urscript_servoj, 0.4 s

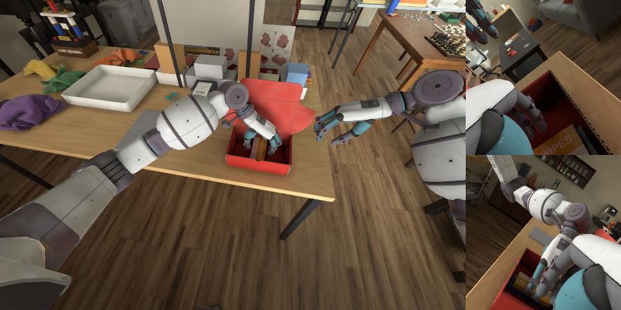R joints 57 41 -18 100 98 -90 -54, 655 -211 189, 0 27 -96, 1 96 27, 34, tips 21 31 153, 30 85 155, 6 85 154. L joints 68 29 -49 96 75 -77 -45, 679 4 59, 5 0 -100, 3 100 0, 70, tips 21 -13 153, 30 -103 154, 5 -103 155. Torso joints 476. Base. Camera 192 15 630, 60 12 -79, 20 -98 0
servoj([0.9887, 0.7112, -0.3160, 1.7488, 1.7069, -1.5627, -0.9500]) # right
rq_move(182) # right
set_thumb([0.021, 0.031, 0.153]) # right
set_index([0.030, 0.085, 0.155]) # right
set_middle([0.006, 0.085, 0.154]) # right
servoj([1.1865, 0.5034, -0.8626, 1.6786, 1.3126, -1.3385, -0.7813]) # left
rq_move(104) # left
set_thumb([0.021, -0.013, 0.153]) # left
set_index([0.030, -0.103, 0.154]) # left
set_middle([0.005, -0.103, 0.155]) # left
set_torso([0.476])
set_base([0.000, 0.000, 0.0000])

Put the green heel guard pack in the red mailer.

servoj([0.9896, 0.7102, -0.3179, 1.7500, 1.7047, -1.5623, -0.9477]) # right
rq_move(181) # right
set_index([0.030, 0.086, 0.155]) # right
servoj([1.2392, 0.6022, -0.7900, 1.7829, 1.4205, -1.4331, -0.7366]) # left
set_middle([0.005, -0.104, 0.155]) # left
set_base([0.000, 0.000, 0.0002])
